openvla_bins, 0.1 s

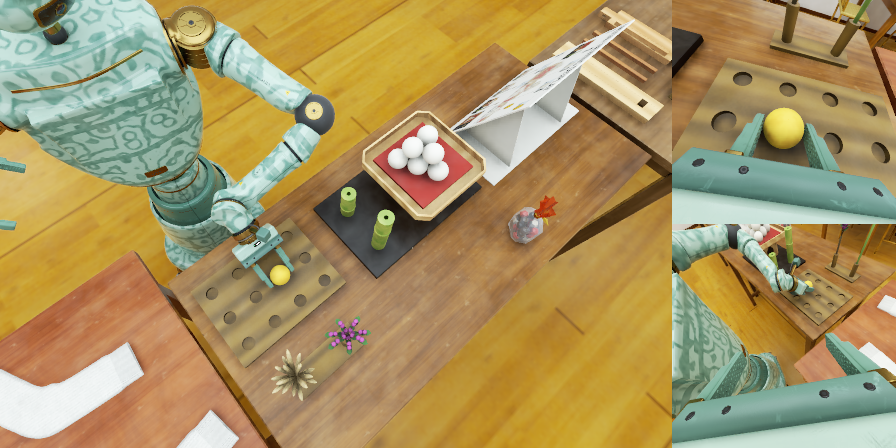R -590 -52 690, 73 15 67, 19 90 -40, 110. L -142 127 950, 50 79 36, -76 60 -25, 54. Base. Camera 945, 0 -38 -92

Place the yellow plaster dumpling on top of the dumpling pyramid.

128 128 128 128 128 128 255 128 128 128 128 128 128 107 128 128 128
